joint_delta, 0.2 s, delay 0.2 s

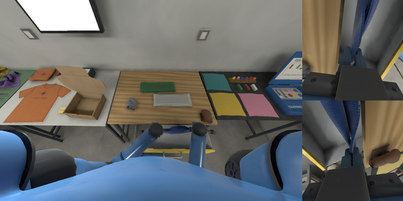R joints 14 -24 129 -14 -83 -102, 346 -334 852, 30 -31 -90, 95 0 32, 7. L joints -52 -6 116 -15 -99 -42, 343 -26 852, 32 1 -95, -95 0 -32, 13. Torso joints 688. Base. Head 0 56. Camera 101 0 1601, 56 0 -83, 0 -100 0

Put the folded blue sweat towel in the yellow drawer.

R501499418506614527498 L506490425477608516494 B500500500
